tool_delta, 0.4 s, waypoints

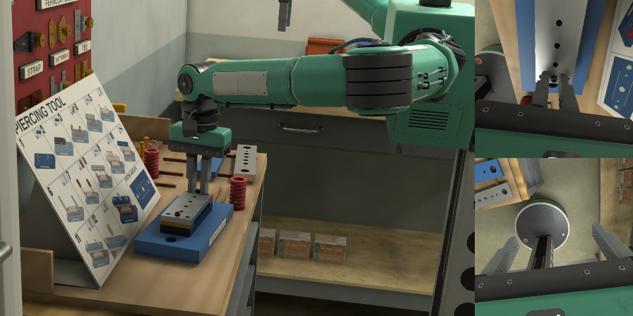R 139 225 1872, 0 100 0, 16 1 99, 110. L -46 474 1264, 1 100 1, -94 1 34, 14. Base. Camera 566, 2 31 95, 100 -6 0

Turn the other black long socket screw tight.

R500500500 L499500499500500406500 B500500500
